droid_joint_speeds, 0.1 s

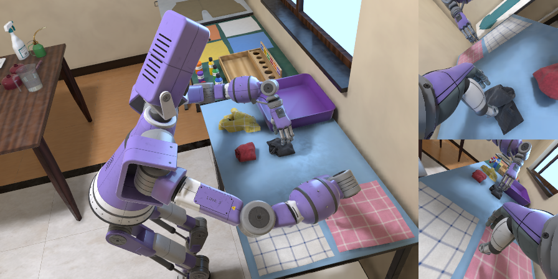R joints 93 25 -58 55 96 -83 -78, 585 -109 854, 0 0 -100, -17 99 0, 48, tips 15 15 124, 21 78 126, 4 79 125, -12 79 122. L joints 62 51 -30 88 86 -76 -57, 513 263 836, 3 2 -100, -31 95 1, 59, tips 14 -10 124, 21 -84 126, 4 -84 125, -13 -85 122. Torso joints 405. Base. Camera 302 -881 1876, -6 75 -66, 99 -3 -13

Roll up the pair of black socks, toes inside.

[0.00, 0.00, 0.00, -0.01, 0.00, 0.00, -0.01, 0.50, 0.000, 0.000, 0.000, 0.000, 0.000, 0.000, 0.000, 0.000, 0.000, 0.000, 0.000, 0.000, 0.16, -0.08, -0.17, 0.06, -0.23, -0.13, 0.17, 0.31, 0.009, -0.043, 0.000, 0.000, 0.042, 0.000, 0.000, 0.043, 0.000, 0.000, 0.050, 0.000, 0.000, 0.000, 0.000, 0.00]
